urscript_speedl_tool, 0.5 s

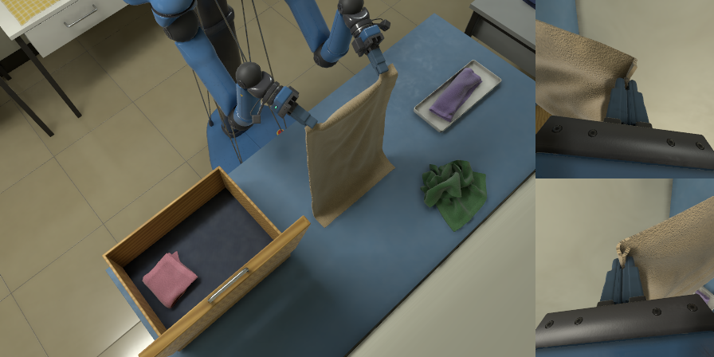R 48 1108 702, 77 34 -53, -23 93 27, 5. L 266 1109 882, 38 34 -86, 22 -94 -27, 4. Base. Camera 2425, -6 90 43, 100 7 0

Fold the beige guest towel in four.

speedl(in_tool([-0.002, 0.000, -0.001, 0.00, 0.00, 0.00]), a=5) # right
rq_move(244) # right
speedl(in_tool([0.000, 0.000, -0.001, 0.00, 0.00, 0.00]), a=5) # left
rq_move(255) # left
set_base([0.000, 0.000, 0.000])
